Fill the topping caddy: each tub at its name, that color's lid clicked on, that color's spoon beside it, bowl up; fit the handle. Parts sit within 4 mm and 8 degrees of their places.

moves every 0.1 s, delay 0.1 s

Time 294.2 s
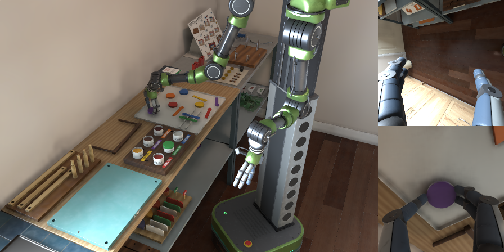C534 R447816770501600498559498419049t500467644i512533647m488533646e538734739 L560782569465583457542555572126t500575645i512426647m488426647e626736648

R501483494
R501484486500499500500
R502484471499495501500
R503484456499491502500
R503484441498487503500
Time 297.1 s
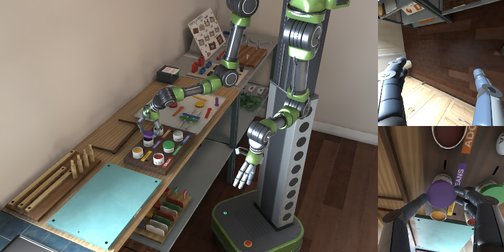C534 R450799683485598491596513476049t500467644i512533647m488533646e552737725 L560782569465583457542555572126t500575645i512426647m488426647e626736648

R503506501499500505500t500537486
R502506501i500468489
R501507501
R501507501
R500506501
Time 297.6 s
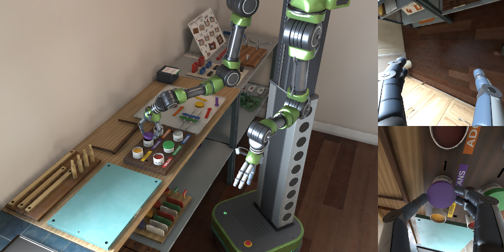C534 R451801683481598490596517475048t500467644i512533646m488532646e554737725 L560782569465583457542555572126t500575645i512426647m488426647e626736648

R500506500
R499504500
R498502499
R497500499500500499500
R496500499501500497500
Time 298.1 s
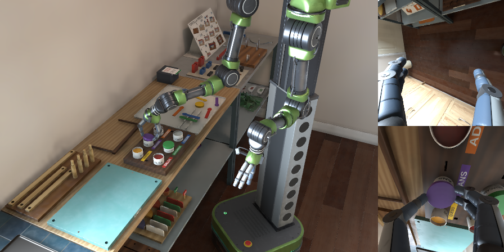C534 R450803683481598490596517475048t500467644i512533646m488532646e553737725 L560782569465583457542555572126t500575645i512426647m488426647e626736648

R496501499503500492500
R496502498505500488500
R496503499507500485500
R497503499507500485500
R499502500505500489500
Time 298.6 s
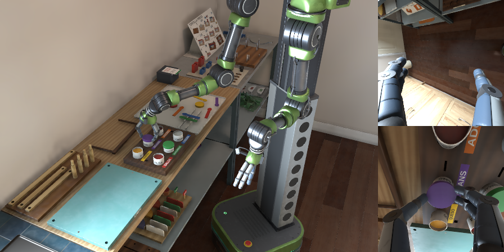C534 R449805682498600498597502476048t500467644i512533646m488532646e542734720 L560782569465583457542555572126t500575645i512426647m488426647e626736648

R501501501
R502503502
R502506502
R502508501
R502511501
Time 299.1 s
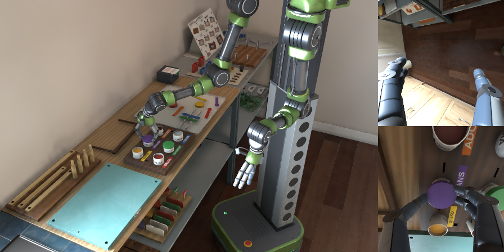C534 R449806682503600500597498476048t500467644i512533646m488532646e540733718 L560782569465583457542555572126t500575645i512426647m488426647e626736648

R502513501
R502514502t500538484i500469490m500469490
hold
hold
R502510502
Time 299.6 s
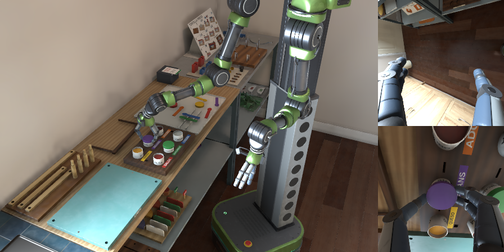C534 R449807682502600500597498476048t500468644i512533646m488533646e539733718 L561782569465583457542555572126t500575645i512426647m488426647e626736648

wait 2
R502503501t500519495i500483497m500483497
R501497501t500499500i500499500m500499500
R500497501t500499500i500501500m500501500
R500497501t500498500i500503500m500502500
Rt500497500i500503500m500503500
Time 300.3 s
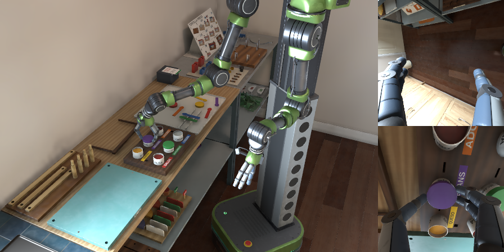C534 R449806682503600500597497476053t500466644i512536646m488536646e539733718 L560782569465583457542555572126t500575645i512426647m488426647e626737648

Rt500495500i500503500m500503500
Rt500495501i500503500m500504500
Rm500502500
Rt500498501
R501498500t500498501i500502501m500502501
R501491500t500498501
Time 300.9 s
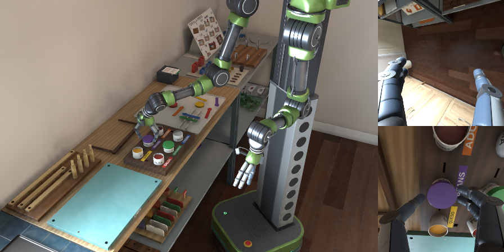C534 R449806682503600500597497476062t500460645i512539646m488539646e539733718 L560782569465583457542555572126t500575645i512426647m488426647e626736648

R501484500i500501500
R501482501
R502484503
R504487510
R506489521500502500500
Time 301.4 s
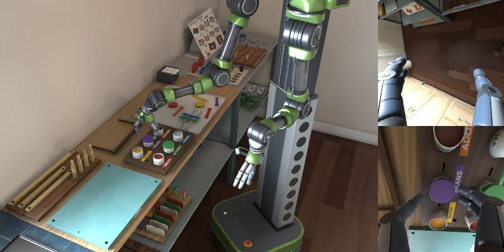C534 R449801682503600500597497476066t500458646i512541646m488541647e540733719 L560782569465583457542555572126t500575645i512426647m488426647e626736648

R511493539500507500500
R515497555500513500500
R519501568500519500500
R521503574500523500500
R522504576500525500500
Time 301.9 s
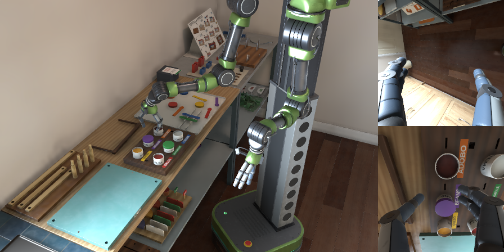C534 R454798703502600499592497460066t500458646i512541646m488541647e551737727 L560782569465583457542555572126t500575645i512426647m488426647e626736648

R522504577501526500500
R521504576501526500500
R521504576501526500500
R522505577501526500500
R522505577501526500500
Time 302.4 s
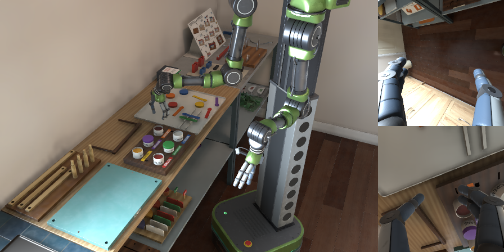C534 R463800737502600498569497428066t500458646i512541646m488541647e561738732 L560782569465583457542555572126t500575645i512426647m488426647e626736648

R522505577501527500500
R521504577501527500500
R521505577501526500500
R521505575501524500500
R519507568501519500500
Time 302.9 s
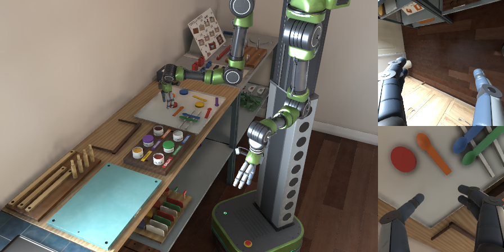C534 R472802770501600497536497407066t500458646i512541646m488541647e561738734 L560782569465583457542555572126t500575645i512426647m488426647e626736648

R517510558501513500500
R511514540
R506515523
R503511510
R502505503
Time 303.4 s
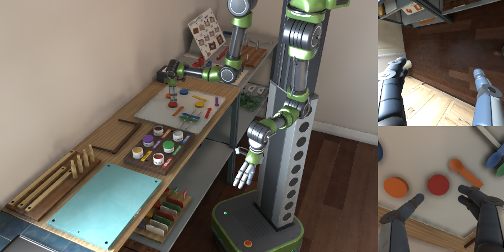C534 R477807790500600497521497402066t500458646i512541646m488541647e558738737 L560782569465583457542555572126t500575645i512426647m488426647e626736648

hold
hold
hold
hold
R501508500
R501517500
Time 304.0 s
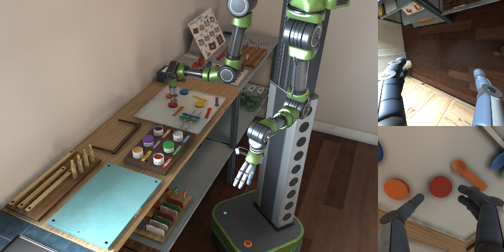C534 R477809791500600498522498402066t500458646i512541646m488541647e557738737 L560782569465583457542555572126t500575645i512426647m488426647e626736648

R501522500
R501521500t500504500i500496500m500496500
R501517500t500505500i500495500m500495500
R501514499t500505500i500495500
R501508500t500505500i500495500m500495500
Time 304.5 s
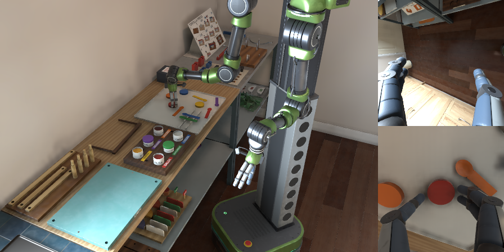C534 R477817791501600498522498402061t500461646i512538646m488539647e556738738 L560782569465583457542555572126t500575645i512426647m488426647e626736648

Rt500505500i500495500m500495500
Rt500505500i500495500m500495500
Rt500501500i500500501m500495500
Rt500501500i500499500m500499500
Rt500510498i500492498m500493498
Rt500520495i500485496m500486496
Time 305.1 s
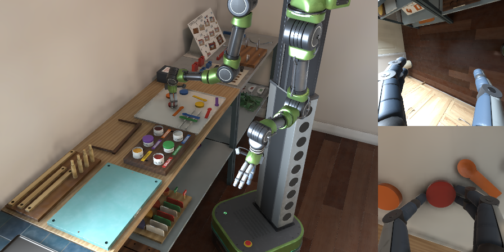C534 R477818791500600498522498402053t500463646i512534647m488533647e555737738 L560782569465583457542555572126t500575645i512426647m488426647e626736648

Rt500526492i500481495m500481495
Rt500525493i500482496
R502499499i500481496m500481496
R502492499
R501484499
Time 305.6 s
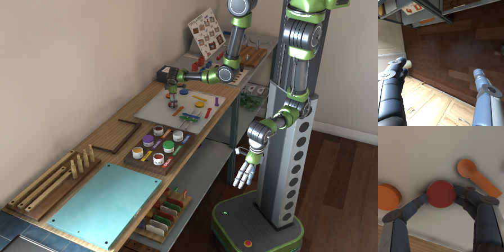C534 R477819791500600498522498402049t500466644i512533646m488532646e556738738 L560782569465583457542555572126t500575645i512426647m488426647e626736648

R501480500
R501482499
R501484493
R499485484500499500500
R498486467500496500500
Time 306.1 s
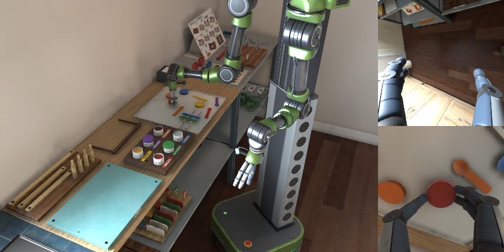C534 R477812790500600498522498402049t500466644i512533646m488532647e557738737 L560782569465583457542555572126t500575645i512426647m488426647e626736648

R497488451499492501500
R496489437499486502500
R496490429498481502500
R495490426498477503500
R495491425498475503500
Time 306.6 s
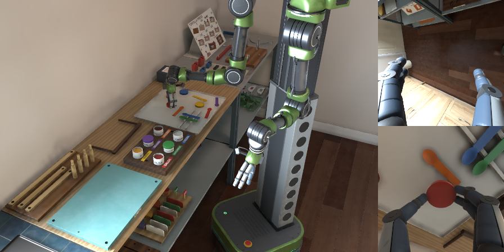C534 R476807769499600497536498407049t500466644i512533646m488532647e565738733 L560782569465583457542555572126t500575645i512426647m488426647e626736648

R495491425498475503500
R495492424497475503500
R494491424497475504500
R494492424498475504500
R494491424498475504500
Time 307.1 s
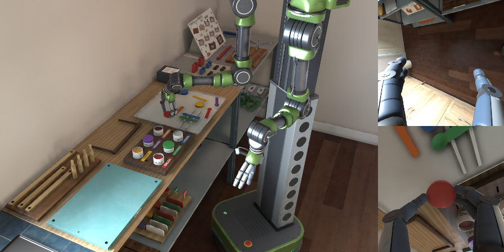C534 R473803732496600494570499429049t500466644i512533646m488532647e573738734 L560782569465583457542555572126t500575645i512426647m488426647e626736648

R494491424498475504500
R494491424498475504500
R495491424499475504500
R494491424499474505500
R494491424499475505500
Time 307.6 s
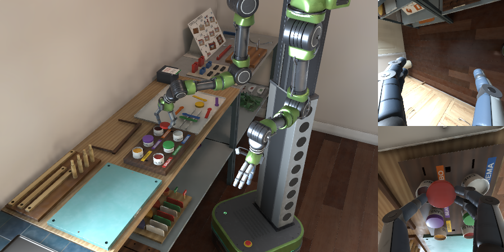C534 R470799699493599492591503460049t500466644i512533646m488532647e567738733 L560782569465583457542555572126t500575645i512426647m488426647e626736648

R494491424499475505500
R495491424499475505500
R494491424500477505500
R494492426500480504500
R495496434500486503500
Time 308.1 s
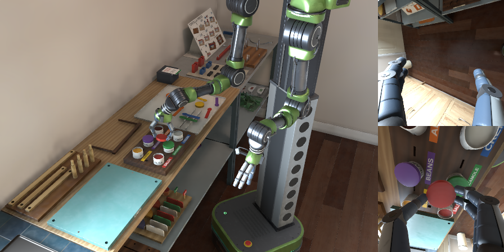C534 R468796669490599489599510492049t500466644i512533646m488532647e559738727 L560782569465583457542555572126t500575645i512426647m488426647e626736648

R496500446499491502500
R498507465
R499510481
R500509493
hold
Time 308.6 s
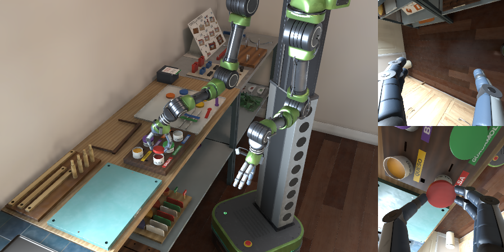C534 R466798646488599488599512506049t500466644i512533646m488532647e550735716 L560782569465583457542555572126t500575645i512426647m488426647e626736648

hold
hold
hold
R502502501499500502500t500533488i500472491m500472491
R503504501499500503500t500537486i500469490m500469490
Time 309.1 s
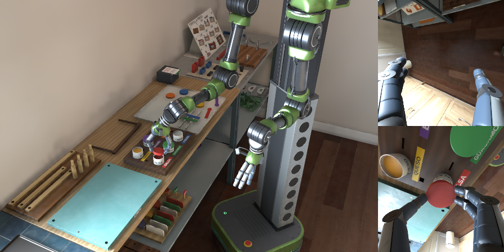C534 R466798646488598487599513506049t500466644i512533646m488532647e550735716 L560782569465583457542555572126t500575645i512426647m488426647e626736648

R503506501498499503500t500538485i500468489m500468489
R502507501
R501507501499500501500
R501507501
R500506501
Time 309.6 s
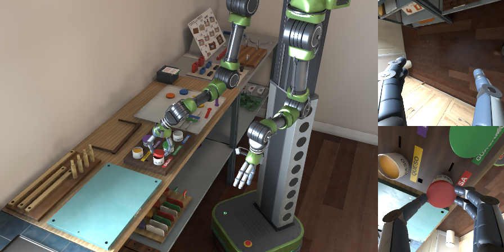C534 R467801646485598485599516506049t500467644i512533646m488532646e552736717 L560782569465583457542555572126t500575645i512426647m488426647e626736648

R500506501
R499504500
R498502499
R497500498501500499500
R497500497502500497500
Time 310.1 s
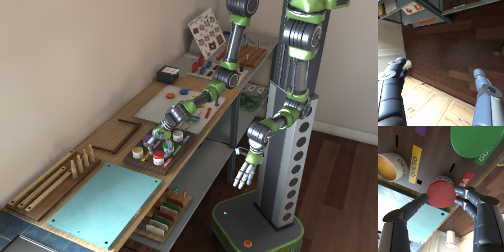C534 R466803646485598485599516506049t500467644i512533646m488532646e551736716 L560782569465583457542555572126t500575645i512426647m488426647e626736648

R497501497506500493500
R497503498509500490500
R497502497511500488500
R498503498511500487500
R500502500
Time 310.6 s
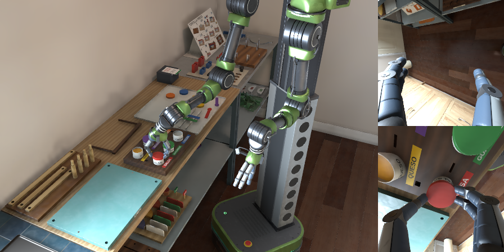C534 R465805645498600496600503507049t500467644i512533646m488532646e544733710 L560782569465583457542555572126t500575645i512426647m488426647e626736648

hold
R502503502501500499500
R502506502
R502509501
R502511502
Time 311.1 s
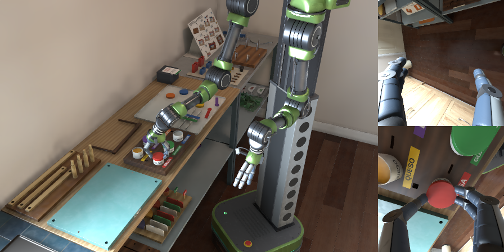C534 R465806645503600501600497507048t500467644i512533646m488532646e540730705 L560782569465583457542555572126t500575645i512426647m488426647e626736648

R502512502
R501513502
Rt500537485i500469491m500469490
hold
hold
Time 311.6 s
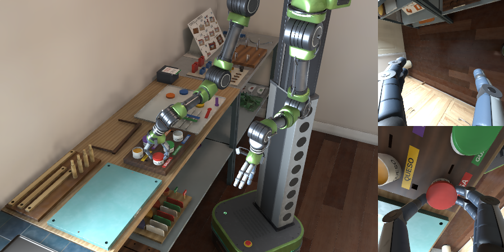C534 R465807645503600501600497507048t500468644i512533646m488532646e539730705 L561782569465583457542555572126t500575645i512426647m488426647e626736648

R501503501t500528490i500476494m500476493
R501497501t500510498i500491499m500491499
R501497501t500499500i500501500m500501500
R501497501t500498500i500502500m500502500
Rt500497500i500502500m500502500
Rt500497500i500503500m500503500
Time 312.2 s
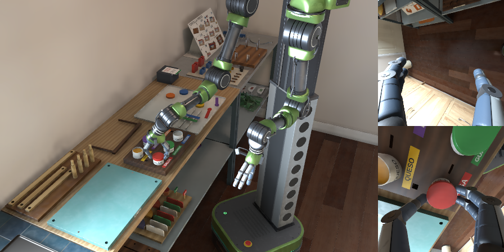C534 R465806645504600501600496507054t500465644i512536646m488535646e540730705 L560782569465583457542555572126t500575645i512426647m488426647e626737648

Rt500495501i500504500m500505500
Ri500503500m500504500
Rt500497501
R500498500t500497501i500502500m500502500
R500491500
R501484501
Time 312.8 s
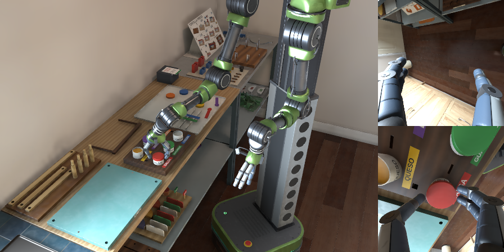C534 R465806645504600501600496507063t500459645i512539646m488539646e540730705 L560782569465583457542555572126t500575645i512426647m488426647e626736648

R501482501m500501500
R501484503
R501487509
R501489518500501500500
R502491535500503500500
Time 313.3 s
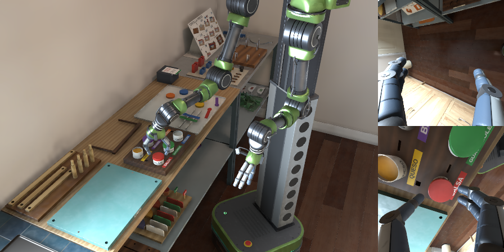C534 R465800646504600501600496507066t500458645i512541646m488540646e541731707 L560782569465583457542555572126t500575645i512426647m488426647e626736648

R503495552500506500500
R504498566500511500500
R505501573500515500500
R505502577501519500500
R505503577501520500500
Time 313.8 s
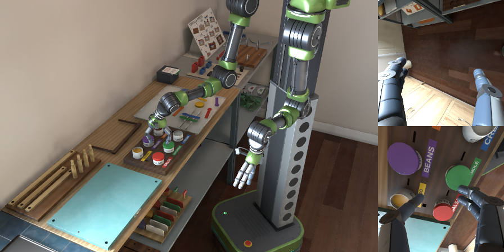C534 R466798667504600500600496495066t500458645i512541646m488540646e550736719 L560782569465583457542555572126t500575645i512426647m488426647e626736648

R504503577501521500500
R504503577501521500500
R504502577501521501500
R505502577501521501500
R505502577501522501500
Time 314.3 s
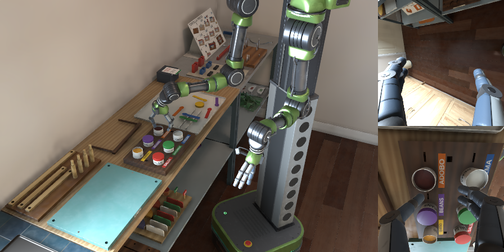C534 R467799701504600499593496464066t500458645i512541646m488540646e561738730 L560782569465583457542555572126t500575645i512426647m488426647e626736648

R505503576501522500500
R505503576501521500500
R504503576501521500500
R504503577501521501500
R504503577501521501500
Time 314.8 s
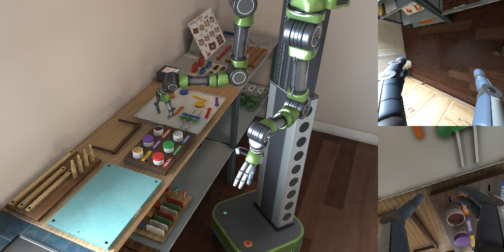C534 R469800738503600498575497434066t500458645i512541646m488541646e566738733 L560782569465583457542555572126t500575645i512426647m488426647e626736648

R505502577501521501500
R505502577501521500500
R504502577501521500500
R504502578501521500500
R504502578501522501500
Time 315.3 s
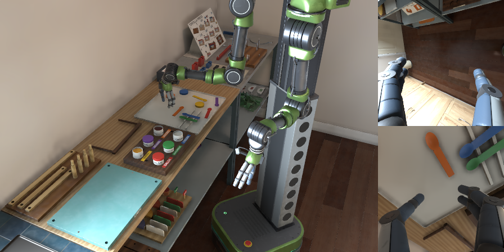C534 R470802768502600497553497415066t500458645i512541646m488541646e562738734 L560782569465583457542555572126t500575645i512426647m488426647e626736648

R504502578501521501500
R504503577501519501500
R504503575501516500500
R503505568501511500500
R503508557501507500500
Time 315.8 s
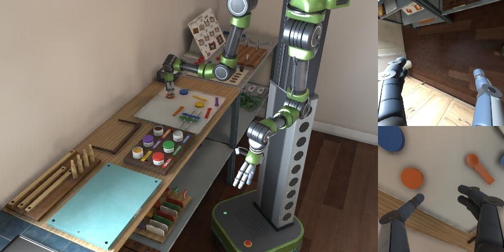C534 R472803802500600497525497403066t500458645i512541646m488541646e550736743 L560782569465583457542555572126t500575645i512426647m488426647e626736648

R502512538
R502513521
R501510508
hold
hold
